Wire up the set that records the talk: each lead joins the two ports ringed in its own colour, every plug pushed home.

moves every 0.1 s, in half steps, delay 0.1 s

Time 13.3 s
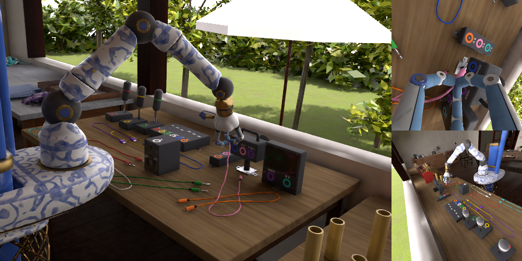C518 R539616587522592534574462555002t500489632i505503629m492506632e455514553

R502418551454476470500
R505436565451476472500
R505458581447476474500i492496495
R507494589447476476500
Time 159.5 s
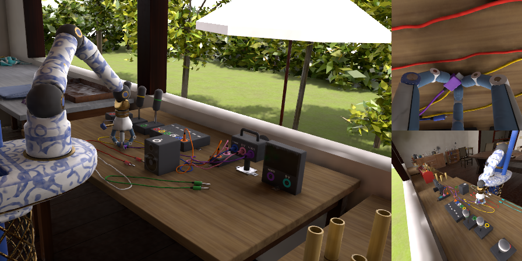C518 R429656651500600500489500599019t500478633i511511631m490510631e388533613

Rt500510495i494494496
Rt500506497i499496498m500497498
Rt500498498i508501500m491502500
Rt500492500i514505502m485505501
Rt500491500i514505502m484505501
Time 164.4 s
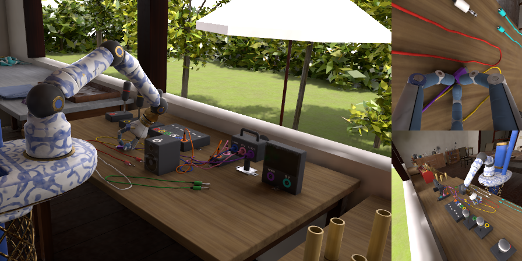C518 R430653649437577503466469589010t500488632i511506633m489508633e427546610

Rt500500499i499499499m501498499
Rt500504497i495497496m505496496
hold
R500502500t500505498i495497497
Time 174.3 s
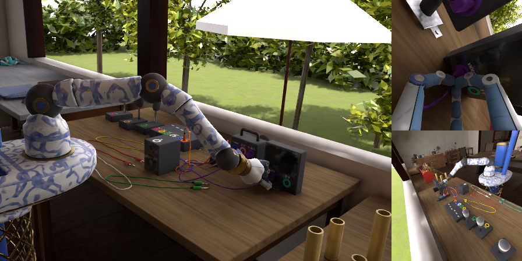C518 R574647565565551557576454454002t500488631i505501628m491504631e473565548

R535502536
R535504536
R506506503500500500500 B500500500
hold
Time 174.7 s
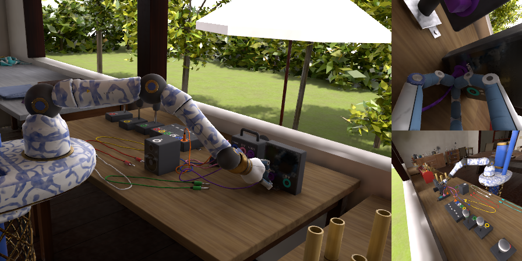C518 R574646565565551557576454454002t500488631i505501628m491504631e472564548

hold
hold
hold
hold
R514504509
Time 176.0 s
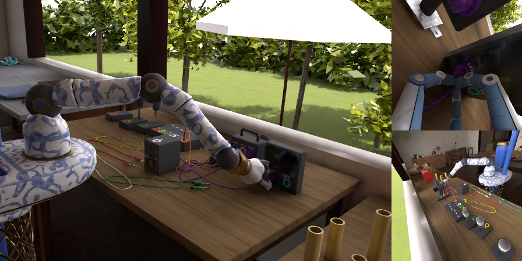C518 R574647565565551557576454454002t500488631i505501628m491504631e473565548

R537506530502500499500
R542506536
R546506539
R506508503500500500500 B500500500
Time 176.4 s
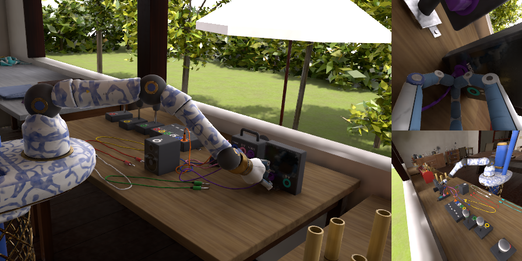C518 R575646565565551557576454454004t500485629i505499626m491502629e473567548

Ri492499499m511497496
hold
hold
hold
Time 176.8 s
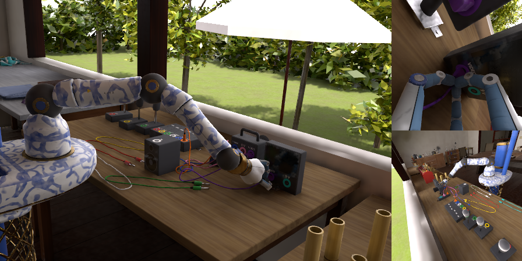C518 R574647565564551557576454454002t500488632i505501629m492504631e473565548

R516506509
R517506511
R517506511
hold
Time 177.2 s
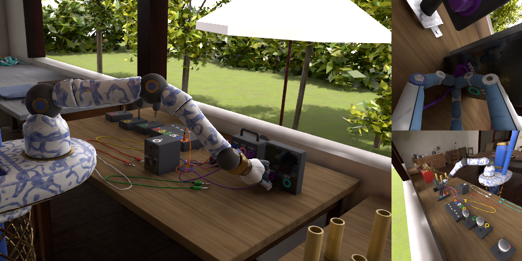C518 R574647565565551557576454454002t500488632i505501629m492504631e472565547

hold
R514506506t500509497i493498498m509496495
R510506502t500508497i495499499m507497496
R506506499t500507498i496500500m506497497
R503506496i497500500m505498497
Rt500506498
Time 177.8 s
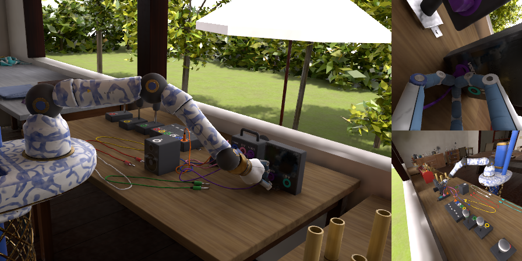C518 R574647565565551557576454454002t500489633i505501629m492504632e472564547

R505506497t500505498i498500500m504498497
Rm504498498
Ri498500501
Rt500504498m503498498
hold
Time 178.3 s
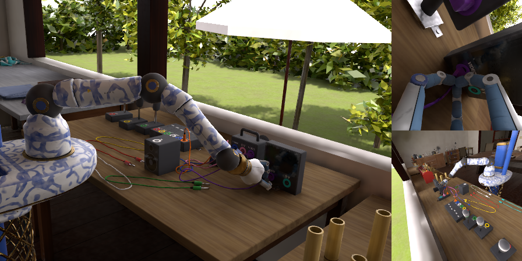C518 R573647564565551557576454454002t500489633i506502630m492505633e472564547

hold
Rt500503498i499501500m502498498
Rt500500499i503503501m499500499
Rt500496499i507505502m495502500
Rt500495500i508505502m494503500
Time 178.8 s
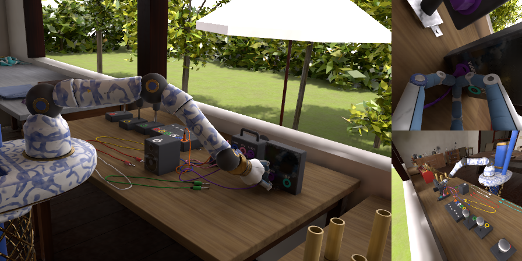C518 R574647564565551557576454454005t500488632i507504630m491505632e472565547

Ri508505503
Rt500497500i507505503
R496500497t500499500i506505503
R487500489i501501501
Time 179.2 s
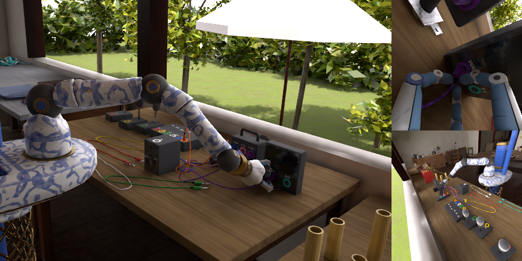C518 R574648564565551557576454454018t500483632i515509633m486508632e472565547

R481500481t500501500i499499500
R478500480
R483500484
hold
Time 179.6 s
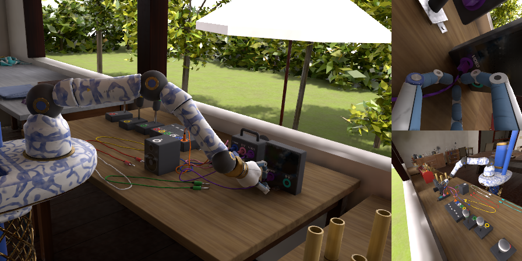C518 R570648560565551557576454454017t500484632i515508633m486508632e472561546

Ri499500500
hold
hold
R491480491t500495500i505503500m495503500
R479458482
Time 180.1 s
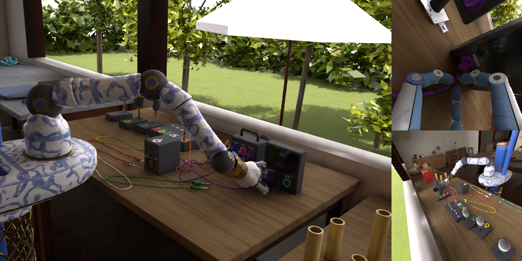C518 R569647560565551557576454454017t500484632i514508633m486508632e472559546

R479440477i504502500
R481426476t500498500
R476414472
R470404466
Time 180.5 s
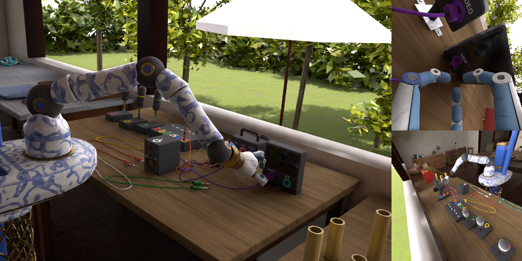C518 R564633554565551557576454454027t500479632i518511633m481511632e467545545

R462404463
R455408463e459426499
R445412461501500502500
R441420461
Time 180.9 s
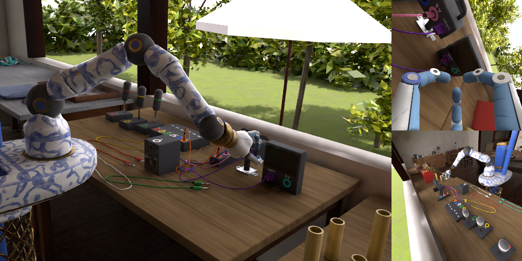C518 R555612546565551556576454454027t500479632i518511633m481511632e458528544

R446430463
R454444470
R465460478
R476474485
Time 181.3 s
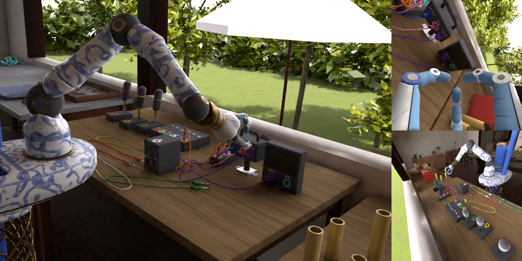C518 R544598539565551556576454453027t500479632i518511633m481511632e449517541

R489488492
hold
hold
hold
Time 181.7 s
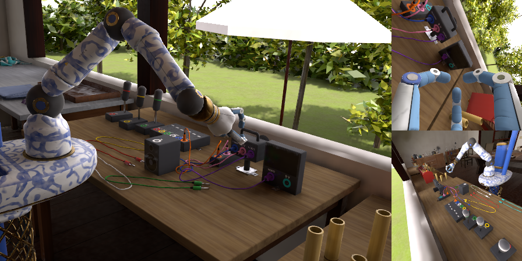C518 R542595537565551557576455454027t500479632i518511633m481511632e448516541

R505498504
R517494518495502496500
R538488545490506490500
R559480577486508482500
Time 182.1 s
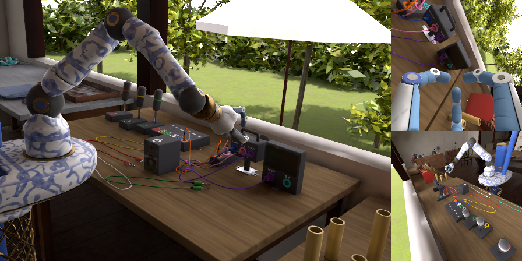C518 R546594542568551554574450454027t500479632i518511633m481511632e447516544

R568472606482512480500
R563466634483518482500e475488563
R545466653484520486500e467486565
R518472661485520492500e462486568
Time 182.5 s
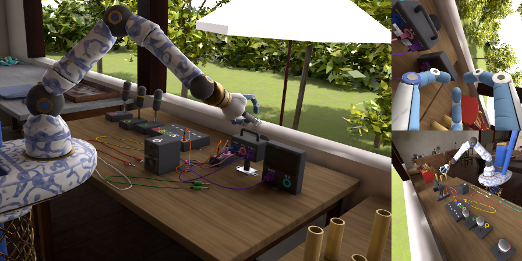C518 R560587570579547539561436454027t500479632i518511633m481511632e443514557

R488482663487518500500e458486566
R462494650489516508500e458488557
R447504626491510514500
R449506595493506513500
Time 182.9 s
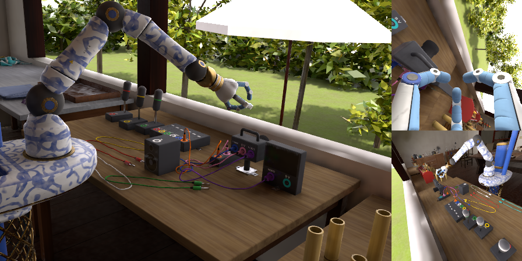C518 R553586602580554526560435453027t500479632i518511633m481511632e434511569

R463504558496504509500
R482502526
hold
R500500500
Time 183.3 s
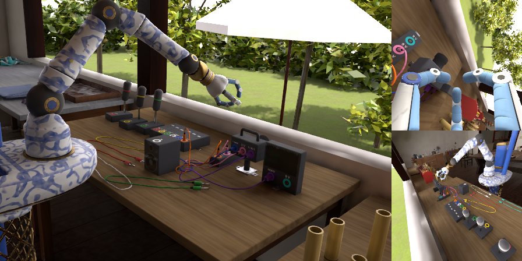C518 R548587609578558524561436454027t500479632i518511633m481511632e431511573

hold
R500500500498500501500
R496500505
R480504527498500505500
R451510560495500512500
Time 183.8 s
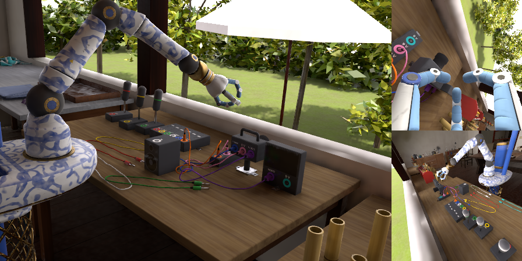C518 R547587610578559523562436454027t500479632i518511633m481511632e431511573

R413516592491500521500e467494527
R368524618487498532500e455492535
R318530634482492543500e446490535
R274532632478484553500e442490531
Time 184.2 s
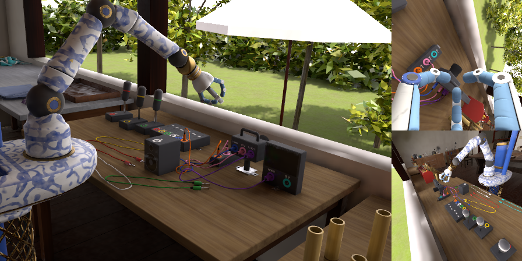C518 R523592632564574519574446460027t500479632i518511633m481511632e421509580

R236528621475476559500e439492526
R215518596472470563500e441492520
R225504563472466558500e447492515
R266492532477466551500e457494509
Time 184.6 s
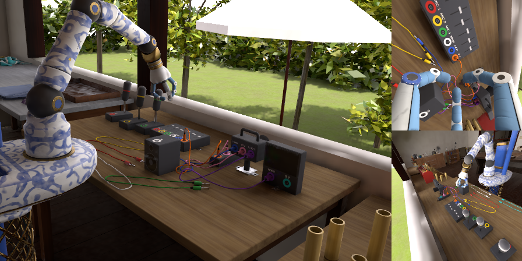C518 R463598655525596510596476485027t500478632i518511633m481511632e407506584

R321488514481472540500e470498507
R395488504488484524500e485500506
R457494500493492513500e495502503
R490498498498498505500
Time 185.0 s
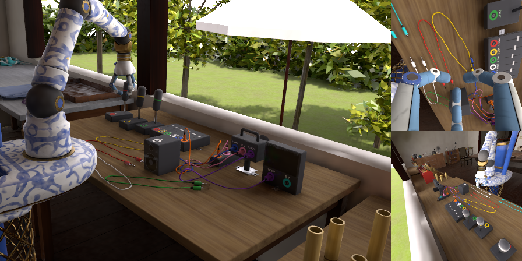C518 R429595657502600500600498504027t500478632i518511633m481511632e402506585

hold
R502500499
hold
hold
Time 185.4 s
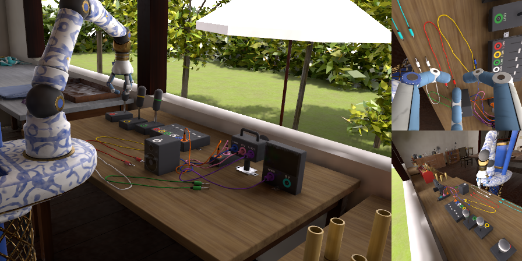C518 R429595657500600500600500504027t500478632i518511633m481511632e402506585

R506516503t500501500i499500500
R512538510t500503499i496498498m504498498
R518560517t500502500i498499500m502499500
R522578520t500502499i498498499m502499499
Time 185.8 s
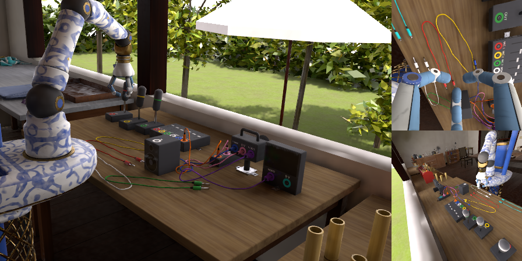C518 R431601658500600500600500504024t500480632i517510632m483510632e404509589

R527596524500500500500t500504498i494497497m505497497
R531608529t500501500i499499500m501499500
R531614529t500502499i496498498m504498498
R529610525t500498501i503502502m498501502
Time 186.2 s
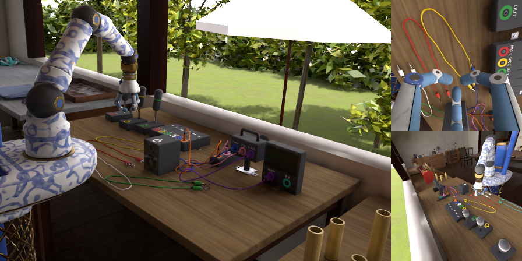C518 R437623664500600499600500504017t500483631i513508631m486508631e410522601

R522596520t500498501i503502502
R516582514
R509560509
R504540503
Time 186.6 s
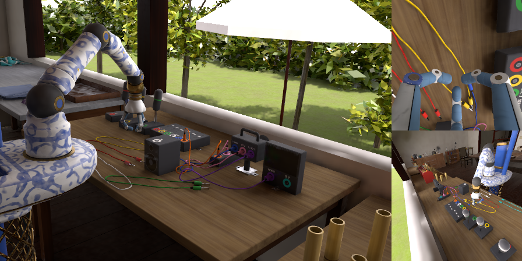C518 R441644668500600499600500504021t500481632i516509633m484509632e415534609

R500520500
hold
hold
hold
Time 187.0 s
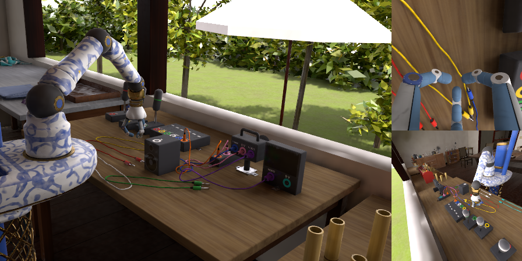C518 R441648668500600500600500504022t500481632i516509633m484509632e415536610

hold
R500516500
R501530502
R501532502
R501524502
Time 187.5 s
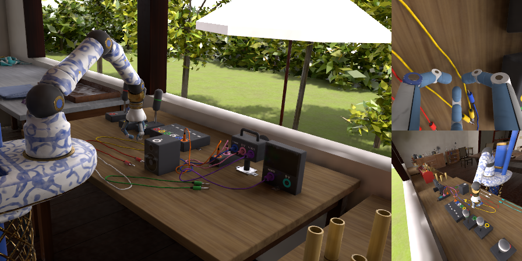C518 R441652669500600500600500504022t500481632i516509633m484509632e415539611

R500520500
R500516500
hold
hold
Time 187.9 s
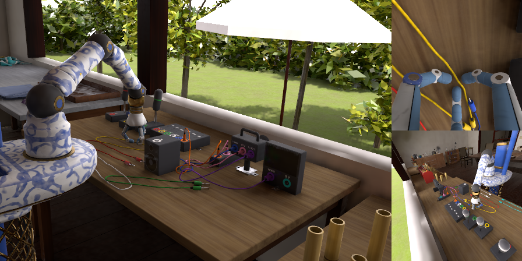C518 R441656669500600500600500504021t500481632i516509632m484509632e416541612

Rt500500501
Rt500503501i498499501m502499501
Rt500505501i496498501m504498501
Ri496497500
Rt500504500i496497500m504498500
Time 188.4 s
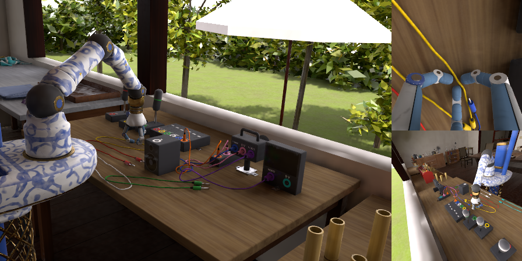C518 R441656669500600500600500504014t500485633i513508633m487508633e416541612

Rt500504500i496497500m504497500
Rt500504500i496498500m504497500
Rt500504500i496498500m504498500
Rt500504500i496498500m504498500
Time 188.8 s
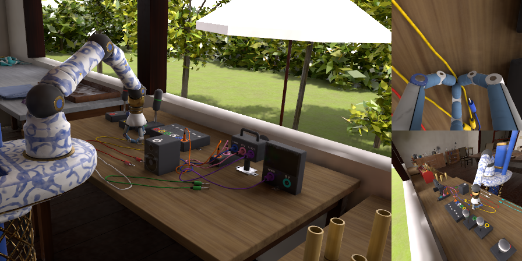C518 R441656669500600500600500504004t500490632i509505632m491505632e416541612

Rt500504500i496498500m504498500
Rt500505500i495498500m505498500
Rt500505499i495497499m505497499
Rt500503498i496498497m504498497
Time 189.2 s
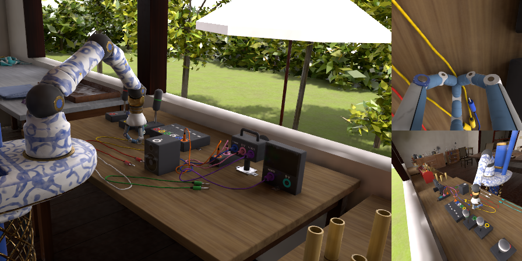C518 R441655669500600500600500504002t500492634i508505634m492505634e416541612

Rt500507495i491495493m509495493
Rt500510493i487493490m512493490
R499504498t500510493i487492490m513492490
R496494500
